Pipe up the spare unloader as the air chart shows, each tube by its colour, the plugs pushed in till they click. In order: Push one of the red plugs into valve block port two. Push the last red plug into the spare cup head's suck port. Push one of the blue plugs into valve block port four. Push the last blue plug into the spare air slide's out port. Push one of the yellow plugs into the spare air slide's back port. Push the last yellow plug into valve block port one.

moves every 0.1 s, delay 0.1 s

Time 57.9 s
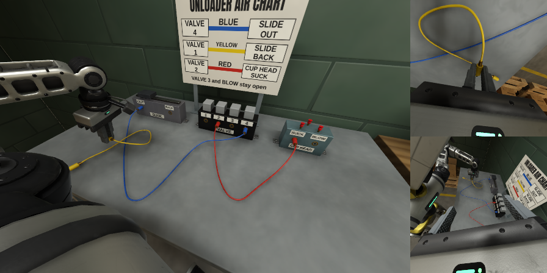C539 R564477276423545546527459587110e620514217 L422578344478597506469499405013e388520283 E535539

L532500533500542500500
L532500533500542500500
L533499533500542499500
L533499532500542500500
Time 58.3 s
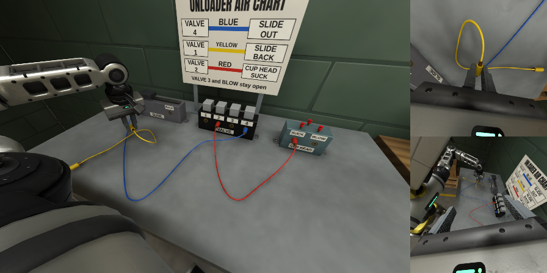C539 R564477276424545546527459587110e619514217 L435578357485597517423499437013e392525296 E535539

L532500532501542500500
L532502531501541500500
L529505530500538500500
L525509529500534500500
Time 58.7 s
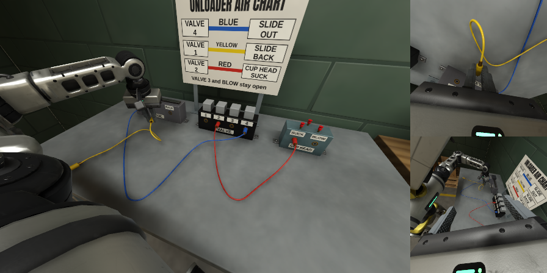C539 R564477276424545546527459587110e620514217 L449579371499597522400500495013e399531308 E535539

L519512525501524500500
L513512520501513500500
L507510514500506500500
L504507508500503500500
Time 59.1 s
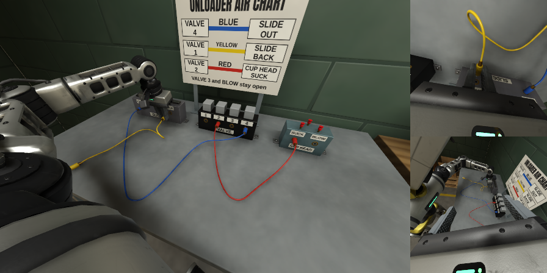C539 R564477276424545546527459587110e619514217 L459584383508597521406500533013e407536317 E535539

L502504504500502500500
hold
hold
L500500500
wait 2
L499500505
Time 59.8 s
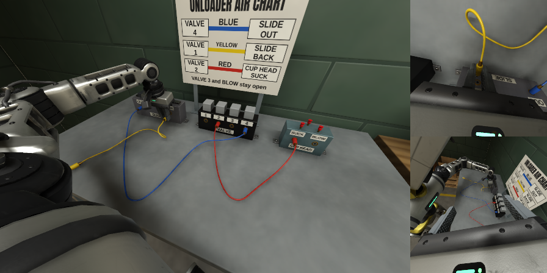C539 R564477276423545546527459587110e619514217 L459585385508598521406500535013e408538318 E535539

L498499510501501500500e504499504
L500499512e506497506
L501499511e507500506
L502500509
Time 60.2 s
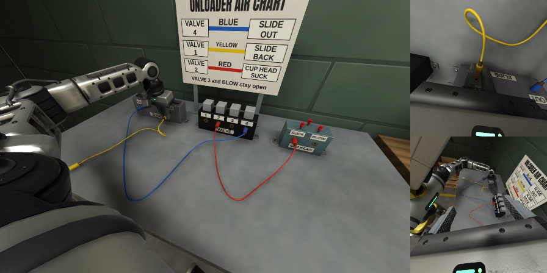C539 R564477276423545546527459587110e620514217 L459585388508597521407500536013e410537320 E535539

L502500507
L502500506
L502499507
L503499508
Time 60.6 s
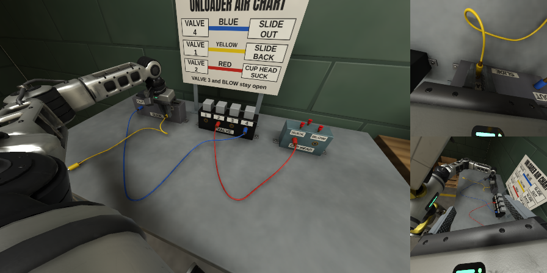C539 R564477276423545546527459587110e619514217 L460585391508597521407500536013e413538322 E535539

L503499509
L503499509
L503499508
L502499507
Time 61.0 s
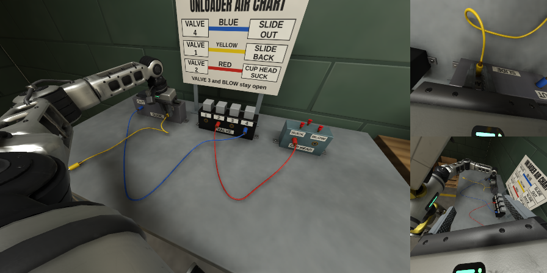C539 R564477276423545546527458587110e619514217 L460585393508598520407500537013e415539324 E535539

hold
hold
L501499504
L500500501
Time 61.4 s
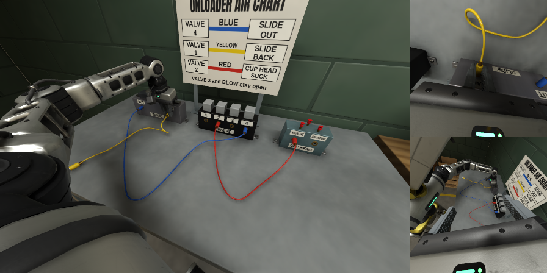C539 R564477276423545546527458587110e620514217 L460585393507598519407500537013e415539324 E535539

L500500499
L500500499
hold
hold
hold
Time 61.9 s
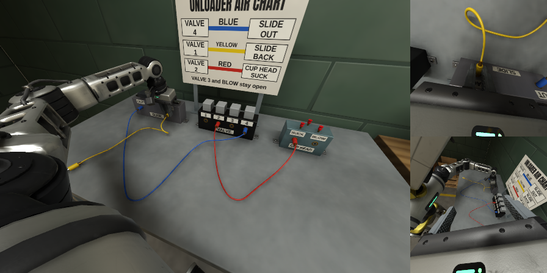C539 R564477276423545546527459587110e619514217 L460585393508597522407500536013e414539322 E535539

L500500499500500500515
hold
L499500499
hold
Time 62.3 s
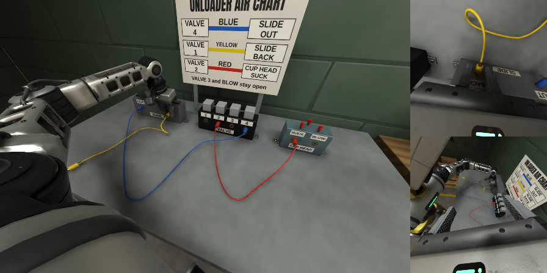C539 R564477276423545546527459587110e619514217 L460585393508597522407500536028e414539322 E535539

L500499499500499500500
L498492495500497500500
L493485490500492500500
L485480481500482500500
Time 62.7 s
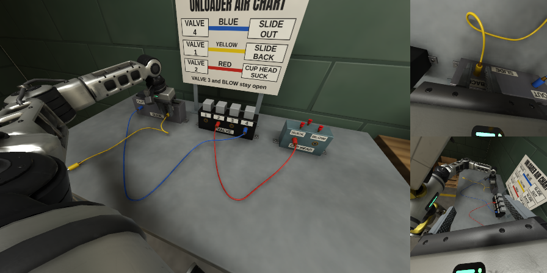C539 R564477276423545546527459587110e619514217 L460584391508597522406500534028e413538322 E535539

L477479474501472500500
L470486471501464500500
L466494470501458499500
L464499469500456500500
